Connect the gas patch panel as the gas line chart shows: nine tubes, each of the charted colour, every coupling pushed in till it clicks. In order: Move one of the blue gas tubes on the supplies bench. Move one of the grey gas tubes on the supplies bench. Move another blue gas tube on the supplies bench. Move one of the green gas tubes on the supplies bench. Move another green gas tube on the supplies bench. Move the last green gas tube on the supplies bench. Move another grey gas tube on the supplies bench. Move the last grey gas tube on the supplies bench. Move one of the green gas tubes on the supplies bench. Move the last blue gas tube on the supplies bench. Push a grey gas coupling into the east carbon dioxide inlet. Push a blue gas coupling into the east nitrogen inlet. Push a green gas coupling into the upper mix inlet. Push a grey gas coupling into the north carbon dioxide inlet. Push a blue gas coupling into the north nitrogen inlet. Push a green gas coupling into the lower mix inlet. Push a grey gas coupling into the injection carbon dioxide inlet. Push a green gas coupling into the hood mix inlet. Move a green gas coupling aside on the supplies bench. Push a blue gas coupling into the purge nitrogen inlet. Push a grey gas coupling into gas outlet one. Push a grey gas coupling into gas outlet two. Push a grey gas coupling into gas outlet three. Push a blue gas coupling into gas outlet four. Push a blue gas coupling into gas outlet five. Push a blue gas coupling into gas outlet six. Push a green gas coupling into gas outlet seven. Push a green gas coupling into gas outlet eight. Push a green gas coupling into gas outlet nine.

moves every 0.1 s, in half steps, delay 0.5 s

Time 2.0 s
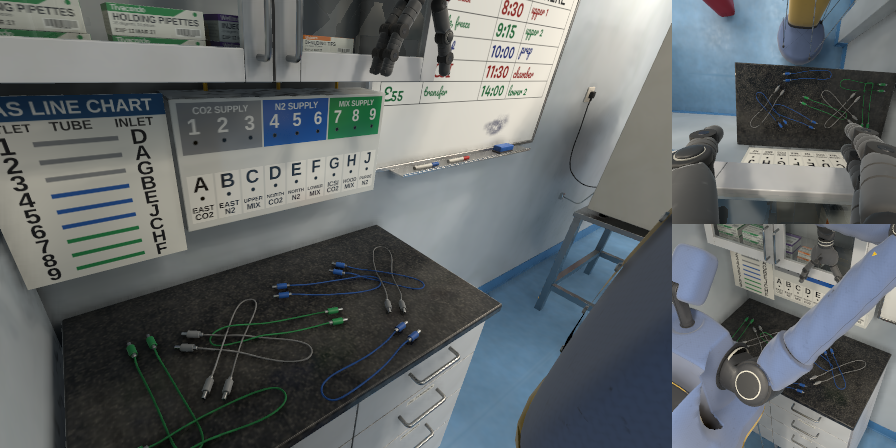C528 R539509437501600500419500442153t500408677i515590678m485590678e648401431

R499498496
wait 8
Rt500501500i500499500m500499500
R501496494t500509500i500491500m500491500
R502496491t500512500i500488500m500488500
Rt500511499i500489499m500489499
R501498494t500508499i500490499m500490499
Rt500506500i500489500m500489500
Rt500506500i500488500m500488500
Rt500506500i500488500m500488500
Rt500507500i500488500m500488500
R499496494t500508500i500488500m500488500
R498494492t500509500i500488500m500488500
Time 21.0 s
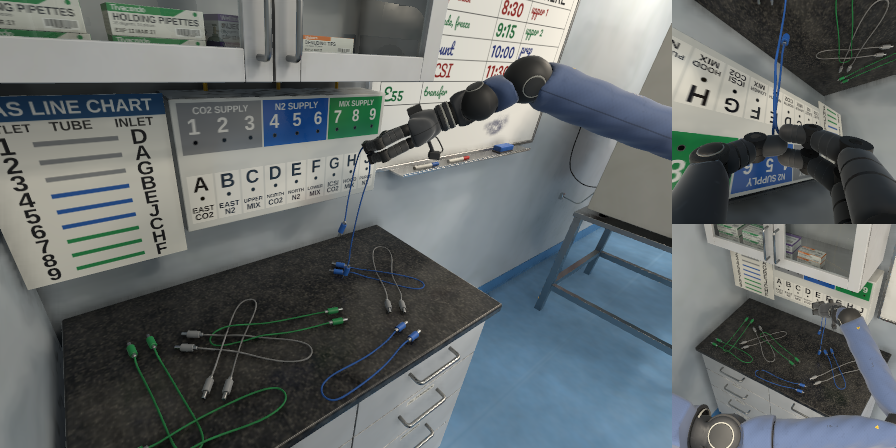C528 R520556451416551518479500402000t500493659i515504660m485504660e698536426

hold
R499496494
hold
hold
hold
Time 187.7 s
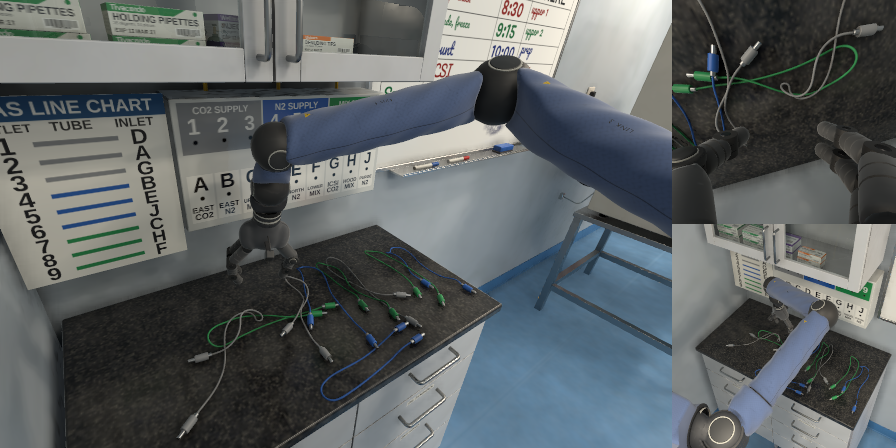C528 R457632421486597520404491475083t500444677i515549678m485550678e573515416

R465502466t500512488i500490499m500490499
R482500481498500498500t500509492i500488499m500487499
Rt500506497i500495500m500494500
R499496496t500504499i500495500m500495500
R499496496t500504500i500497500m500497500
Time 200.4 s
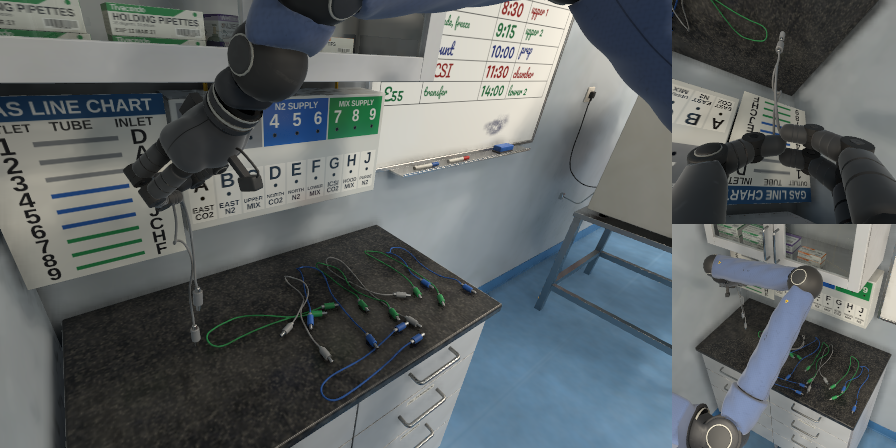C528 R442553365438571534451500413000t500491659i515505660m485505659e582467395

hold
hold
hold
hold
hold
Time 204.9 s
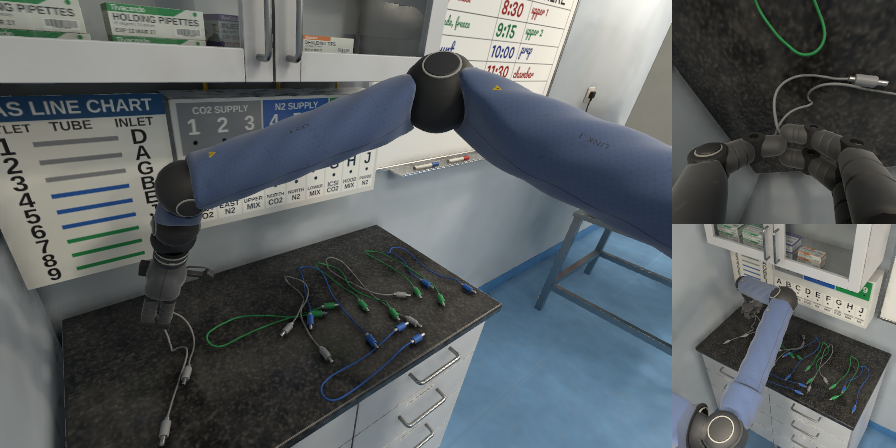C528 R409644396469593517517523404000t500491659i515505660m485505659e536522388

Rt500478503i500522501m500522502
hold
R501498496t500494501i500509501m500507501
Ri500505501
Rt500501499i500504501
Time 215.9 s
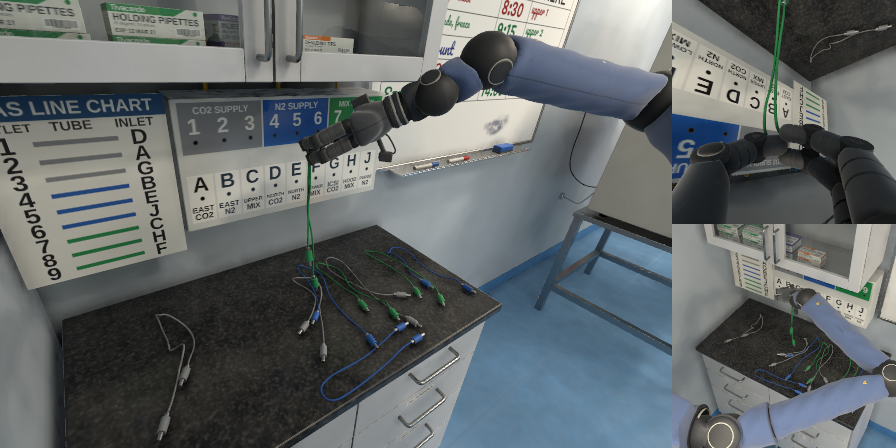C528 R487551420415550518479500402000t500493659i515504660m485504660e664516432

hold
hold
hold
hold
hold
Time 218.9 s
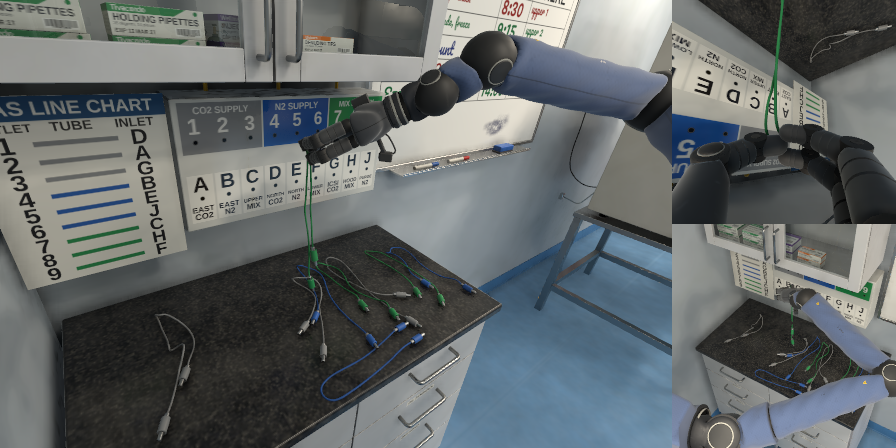C528 R487551420415550518479500402000t500493659i515504660m485504660e664516432

hold
hold
hold
hold
hold
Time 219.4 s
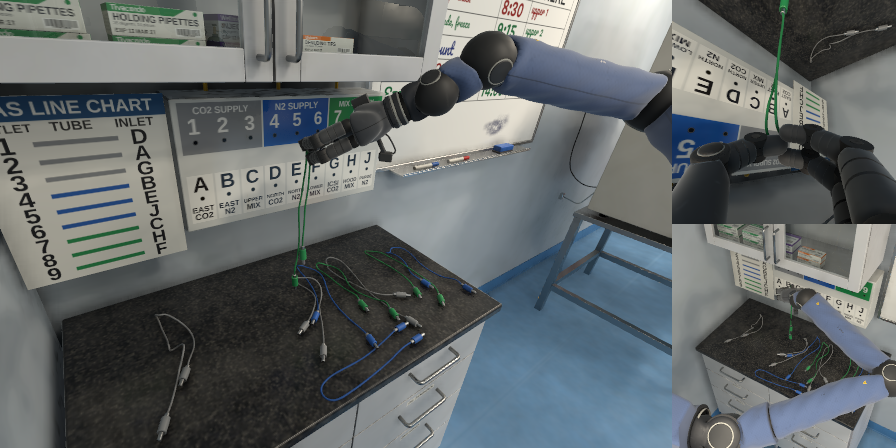C528 R487551420415550518479500402000t500493659i515504660m485504660e664516432

hold
hold
hold
hold
hold
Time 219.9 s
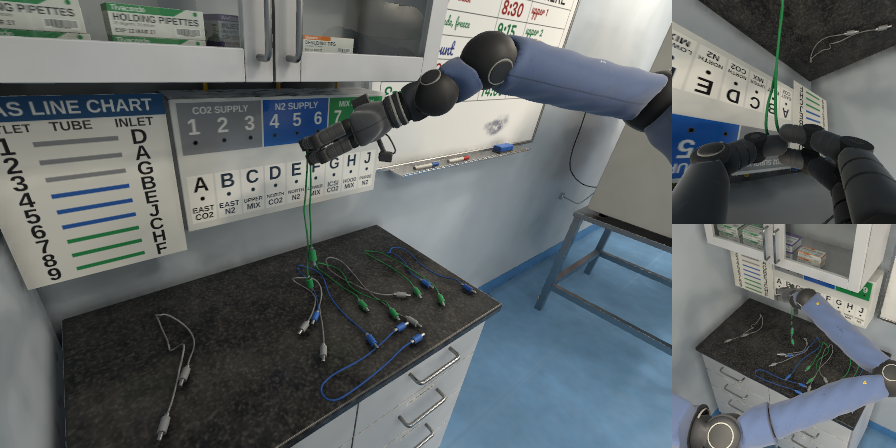C528 R487551420415550518479500402000t500493659i515504660m485504660e664516432

R500496490
R499496484
R496496472
R496496462
R496498450
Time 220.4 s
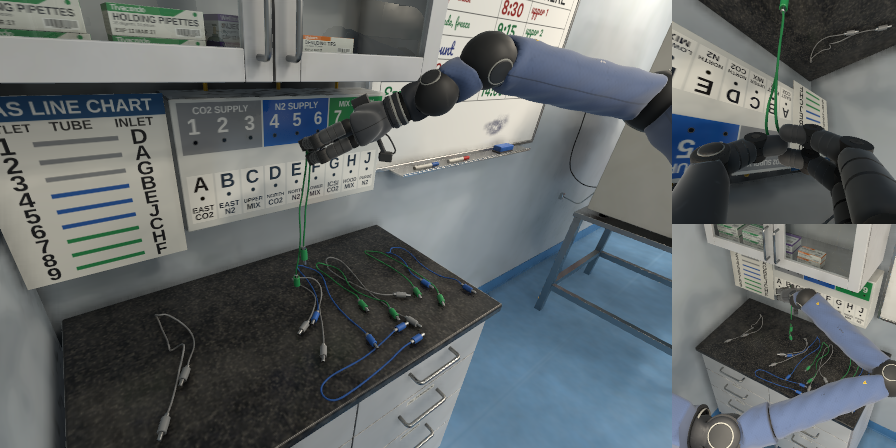C528 R487551420415550518479500402000t500493659i515504660m485504660e664516432

R494498440
R491498428e473476497
R489496418
R489496408
R489498404
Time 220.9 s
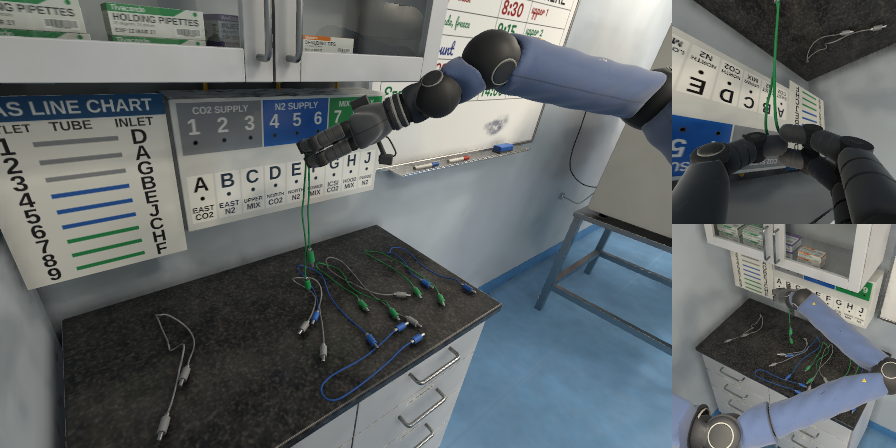C528 R486551413415550518479500402000t500493659i515504660m485504660e662514432

R489498404500500498500e445460491
R489498404e442454487
R489500406e442458487
R491506414e442466487
R493514424e447472489
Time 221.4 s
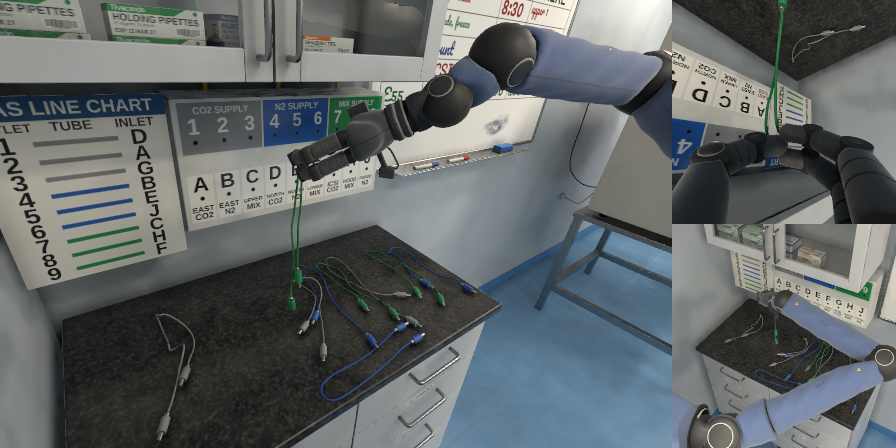C528 R484551392415550518479500402000t500493659i515504660m485504660e651506431

R493518434e451480490
R495522446e458488492
R495526458
R498530470
R500536480
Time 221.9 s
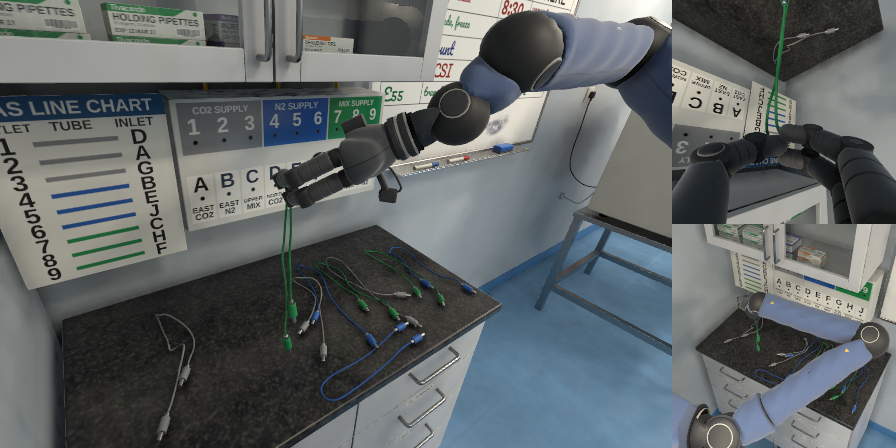C528 R482553370416550519479500402000t500493659i515504660m485504660e634494426

R500548498499498494500
R497560517498498490500e504540518
R494572540497496486500
R491576557497492484500
R489582578496490482500e550584535
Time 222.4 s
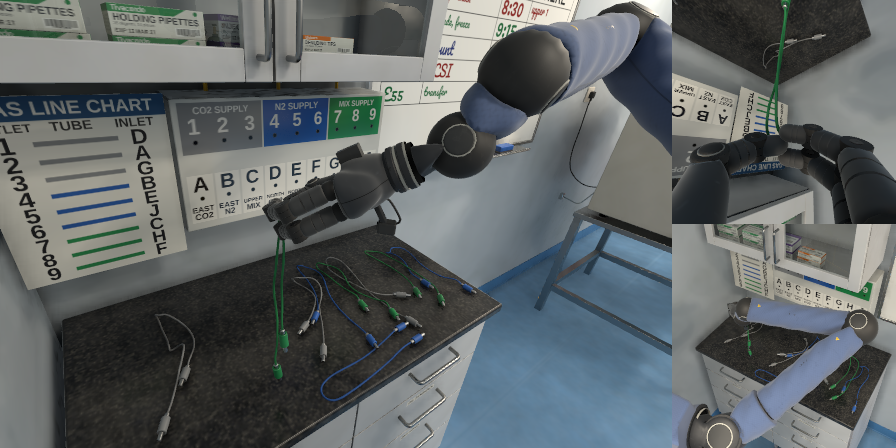C528 R481561361416550519479500402000t500493659i515504660m485504660e624492425

R485582595497488484500e551580528
R480580602499486484500e544570524
R476580603500484482500e526560519
R473582597504484479500e496540511
R468588594505486474500e466526505
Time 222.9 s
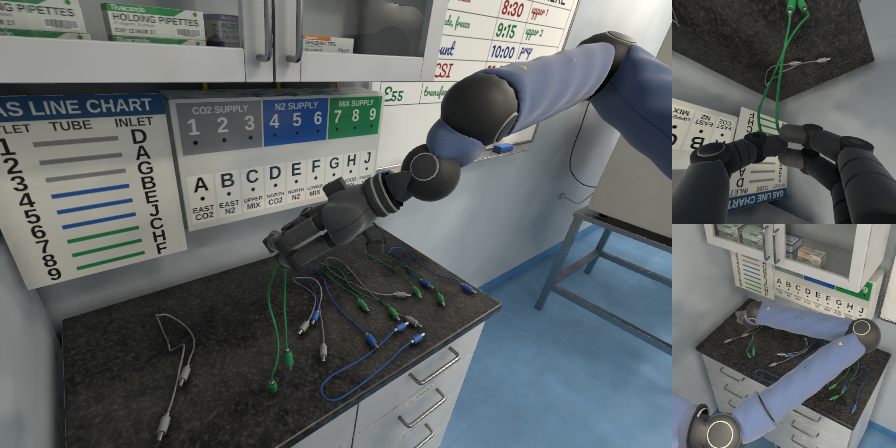C528 R479580373422561513483500401000t500493659i515504660m485504660e628506431

R464592583510486469500e432512498
R460598576514488467500e404502489
R455600568519490463500e378496480
R453600567521490463500e364500473
R453598569524494467500e363508467
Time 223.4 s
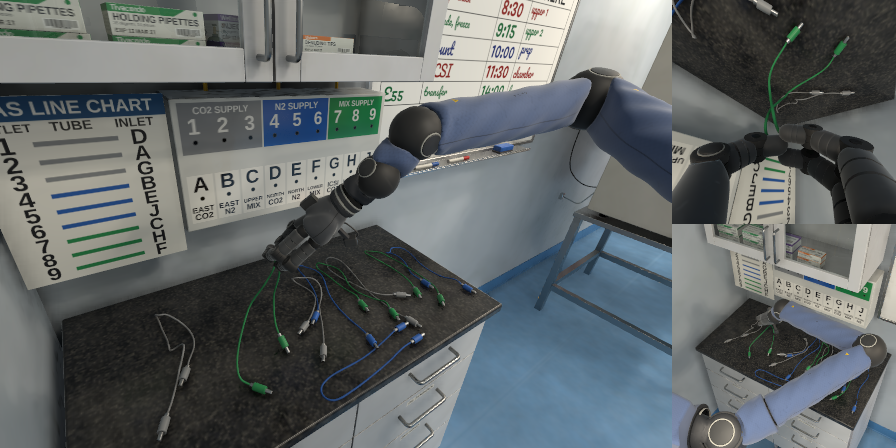C528 R471606402435576504498504400000t500493659i515504660m485504660e628518434

R456594576525498472500e372518465
R456586585525500481500e392532469
R459580588524502487500e406540472
R468570574522504489500e417540472
R474558554520506490500i500486491m500485491e430548476
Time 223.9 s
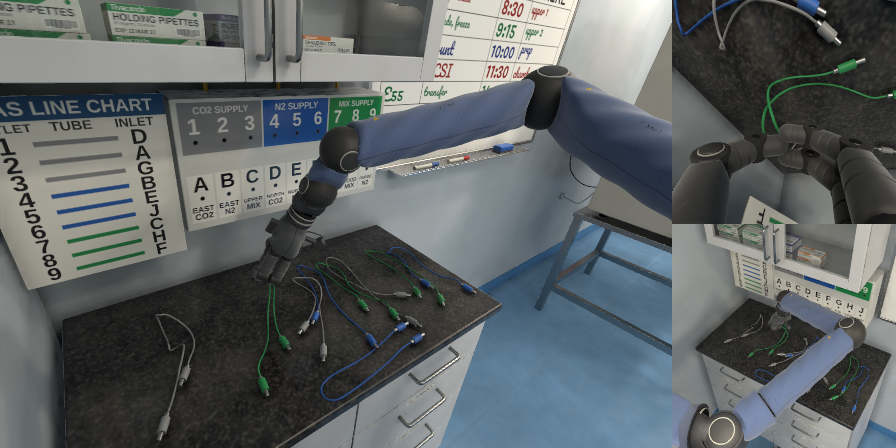C528 R461631419458590511511517402000t500493659i515503660m485504660e599518428

R483544534518506490500t500509491i500495494m500494494
R490532518516506490500t500492497i500511499m500511499
R493514506t500480500i500519500m500522500
Rt500477502i500522502m500522502
R502496500i500522502m500520502
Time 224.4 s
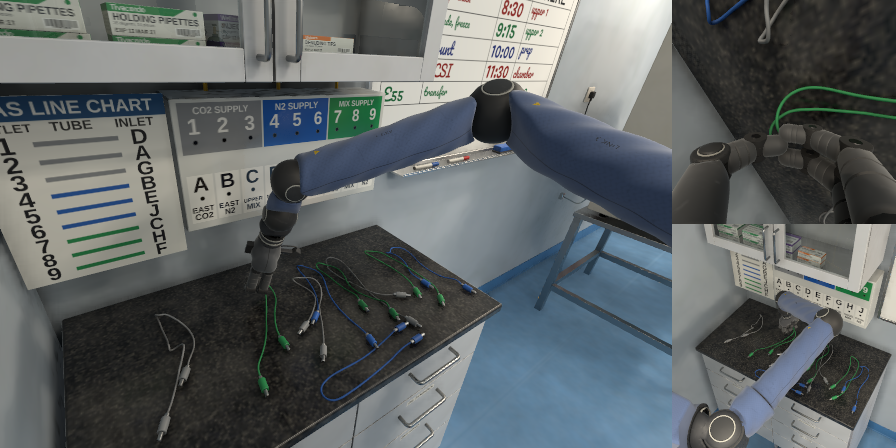C528 R451652439471591528513533406000t500493659i515503660m485504660e576527421

Rt500494500i500517500m500513500
Rt500499500i500512500m500509499
Rm500504500
Ri500503501m500501500
R500498498i500501501m500498500
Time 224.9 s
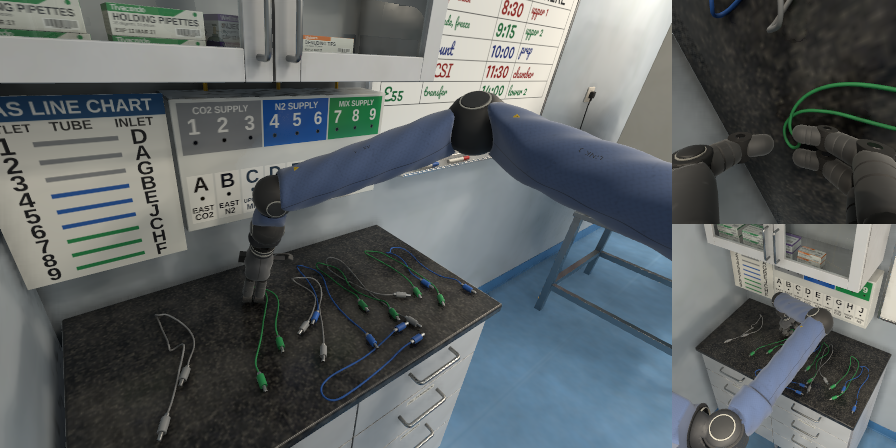C528 R450657443475590535513539409032t500472659i515525660m485527660e569530418

Ri500499501m500496500
Ri500497501m500495500
Ri500496501m500495500
Ri500495501m500496500
Ri500495501
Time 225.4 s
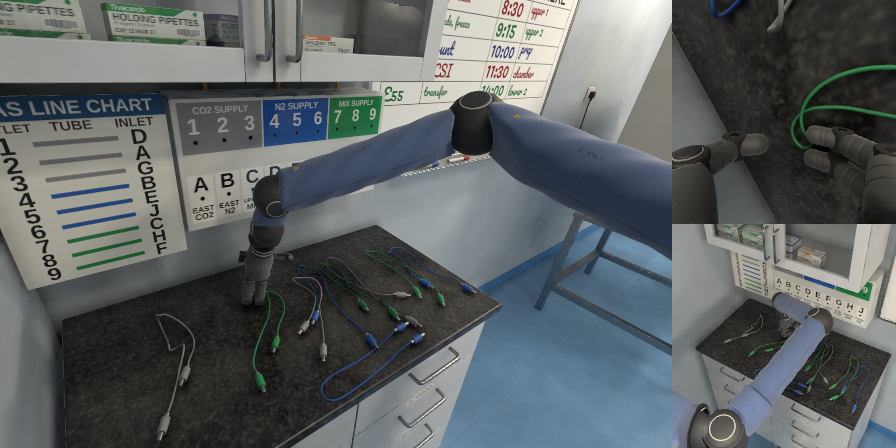C528 R449657443475590535513538409042t500470659i515535659m485535660e569530418

Ri500496500
R503488495i500496500
R507470493
R509442484i500499500
R511418475
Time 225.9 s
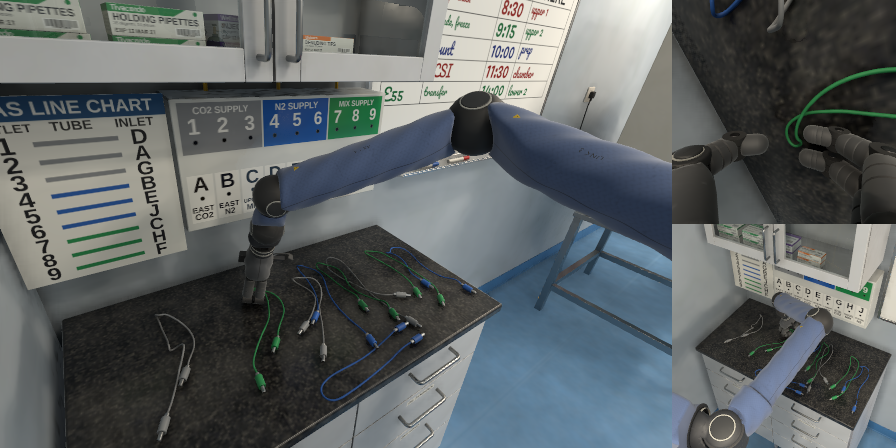C528 R449657443475591534513538408036t500470659i515530661m485528660e569530418

R522416450497494496500i500501499
R538436415490484492500e529454504
R550462388485478489500t500508500i500495500m500492500e532462506
R556478376485474487500t500510500i500495500m500490500e528474507
R560484375485474485500t500504500i500495500m500495500e526482507
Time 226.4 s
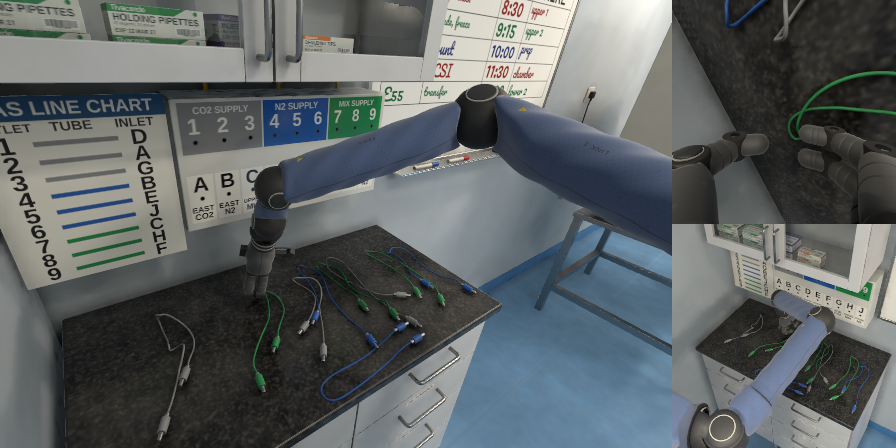C528 R451647440475590535512539409034t500471659i515527661m485528660e573525419

R565486378485472485500t500502500i500495500m500495500e524482505
R569486380484472483500t500501500i500495500e519482502
R574488383486472480500t500502500e515484501
R576486384486472480500t500500499i500499500e512482500
R581486387488470480500t500505497i500496498m500495498
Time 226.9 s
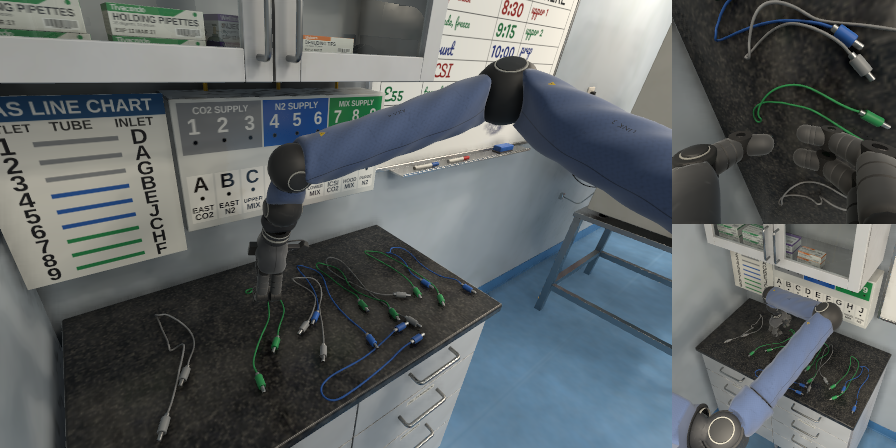C528 R466637411478595520535527410021t500478659i515522660m485520660e582514420

R581486396488470480500t500501499i500498499m500499499
R573486407490474480500t500504498i500496498m500497498
R560488426492478483500t500499501i500501501m500503501e494486493
R546490444493484487500e494488493
R530494465496490491500
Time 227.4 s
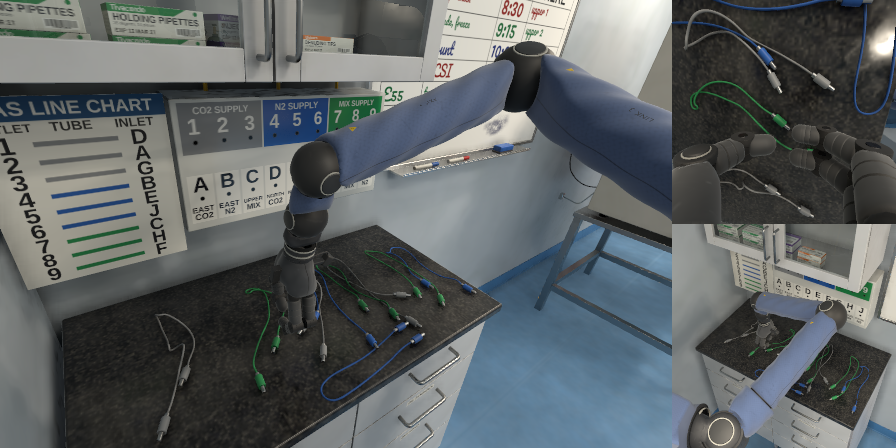C528 R485634385488599507557513419015t500480658i515518660m485516660e587508421

R513496483m500501501
Rt500500501
R502498498
R502498498
hold
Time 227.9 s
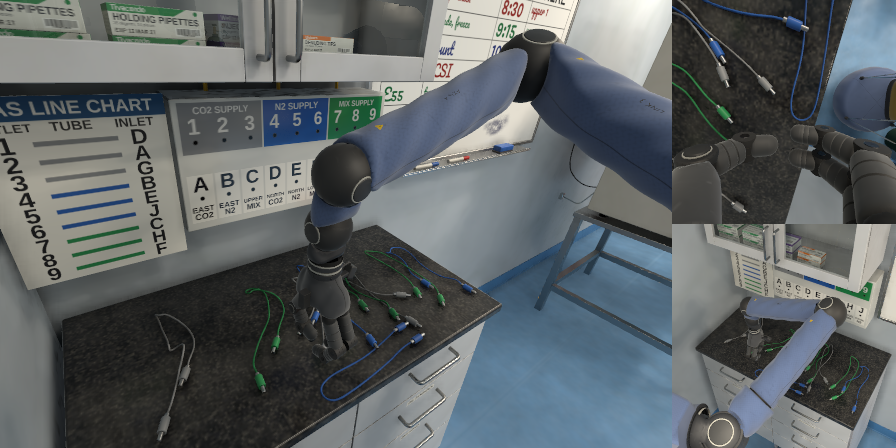C528 R500632368499600501571501430014t500481658i515517660m485517660e587504419

R502500498
R507518503
R514540509
R524564516
R528582517500498500500e508554521
R523588514i500501500e504552518
